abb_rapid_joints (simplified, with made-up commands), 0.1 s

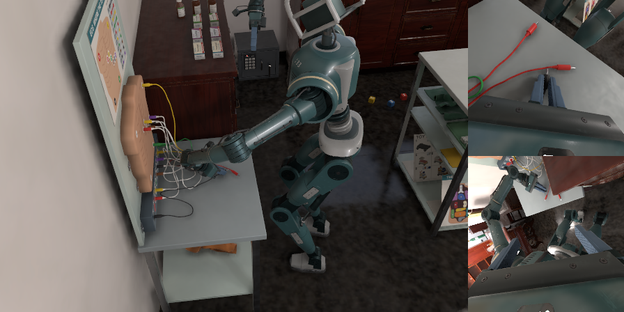R joints -26 131 53 120 -23 60 -142, 324 -88 1177, -5 60 -80, 17 -79 -59, 110. L joints 73 46 -112 71 134 -74 54, 395 238 756, -47 -51 -72, -73 68 -1, 10. Torso joints 381. Base. Camera -22 1460 2028, 21 -71 -68, -97 -24 -4
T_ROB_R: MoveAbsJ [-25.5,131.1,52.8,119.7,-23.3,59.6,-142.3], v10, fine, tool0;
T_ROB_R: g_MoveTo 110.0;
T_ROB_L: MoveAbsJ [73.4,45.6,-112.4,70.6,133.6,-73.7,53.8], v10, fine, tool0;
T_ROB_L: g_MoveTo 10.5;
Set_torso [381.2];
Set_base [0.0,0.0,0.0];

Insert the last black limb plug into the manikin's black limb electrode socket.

T_ROB_L: MoveAbsJ [74.0,46.4,-112.3,72.2,133.3,-73.5,54.5], v80, fine, tool0;
T_ROB_L: g_MoveTo 0.0;
Set_base [0.0,-0.1,0.0];
